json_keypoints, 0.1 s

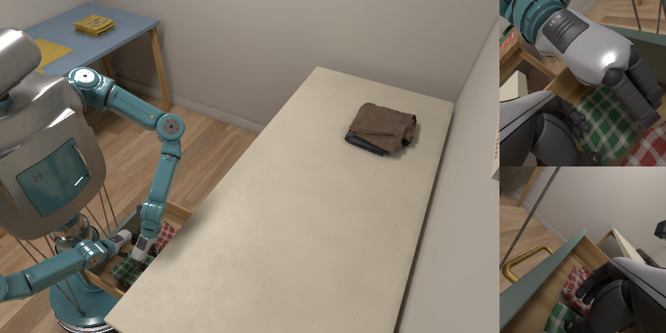R 300 37 714, 0 19 -98, 1 98 19, 31, tips 15 24 124, 21 70 125, 4 70 125. L 389 41 713, 0 18 -98, 0 98 18, 32, tips 15 -23 124, 21 -70 125, 4 -71 125. Base. Camera 1037 -358 1852, -36 61 -71, 86 51 0
{"right": {"points": [300.4, 14.4, 831.4, 300.0, 11.5, 708.8, 300.2, 61.9, 718.3], "thumb": [15.2, 24.0, 124.1], "index": [20.8, 70.2, 125.4], "middle": [4.3, 70.5, 125.0]}, "left": {"points": [388.9, 18.8, 830.7, 388.7, 66.6, 717.5, 388.7, 15.3, 707.9], "thumb": [14.7, -23.2, 124.2], "index": [21.1, -70.2, 125.4], "middle": [3.9, -70.6, 125.5]}, "base": [0.0, 0.0, 0.000]}

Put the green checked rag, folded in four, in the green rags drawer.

{"right": {"points": [299.9, 9.6, 856.0, 299.5, 2.9, 733.5, 299.8, 53.4, 741.4], "thumb": [15.1, 24.1, 124.1], "index": [20.9, 70.7, 124.8], "middle": [4.3, 71.2, 124.9]}, "left": {"points": [388.3, 25.0, 855.0, 387.8, 70.4, 741.0, 387.8, 19.1, 732.4], "thumb": [14.6, -22.6, 124.2], "index": [21.3, -70.3, 125.5], "middle": [3.8, -70.9, 125.3]}, "base": [0.0, 0.1, 0.000]}
